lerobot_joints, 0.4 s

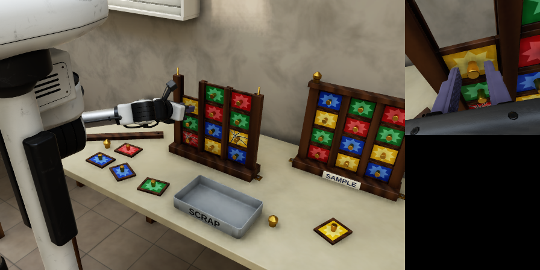R joints -82 69 100 131 -4 -54 111, 793 73 198, 96 0 -29, 0 -100 0, 31. Torso joints 650. Base. Camera -96 -553 697, 74 46 -49, 54 -84 2
{"j1.pos": -81.9, "j2.pos": 69.1, "j3.pos": 100.0, "j4.pos": 130.9, "j5.pos": -3.9, "j6.pos": -54.3, "j7.pos": 111.3, "grip.pos": 28, "t1.pos": 650.5, "forward.pos": 0.0, "left.pos": 0.0, "turn_left.pos": 0.0}

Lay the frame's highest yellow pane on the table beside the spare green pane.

{"j1.pos": -81.4, "j2.pos": 68.8, "j3.pos": 99.9, "j4.pos": 130.0, "j5.pos": -3.5, "j6.pos": -53.8, "j7.pos": 111.2, "grip.pos": 28, "t1.pos": 650.4, "forward.pos": 0.0, "left.pos": 0.0, "turn_left.pos": 0.0}
